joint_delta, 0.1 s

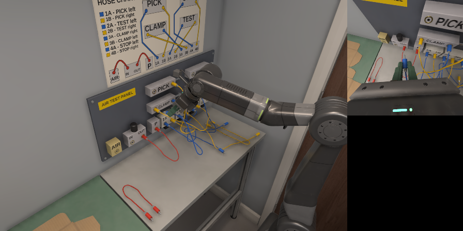R joints -17 11 68 3 63 -4, 587 105 286, 57 22 -79, 36 -93 -1, 13. Torso joints 219. Base. Camera 33 640 804, 58 -58 -57, -70 -71 0

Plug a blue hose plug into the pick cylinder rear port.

R498541418410538640487 B500500500
